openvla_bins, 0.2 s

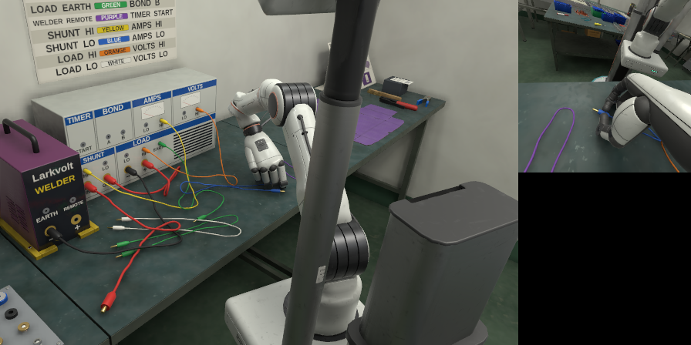R 66 44 1416, 22 80 56, 31 49 -82, 0, tips 26 54 153, 27 79 155, 9 64 89, -15 61 79, -31 59 72. Base. Camera 717, 8 -87 -49

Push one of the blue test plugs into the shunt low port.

124 119 124 131 121 126 0 128 128 128 128 128 128 128 128 128 128 128 128 128 128 128 128 128 128
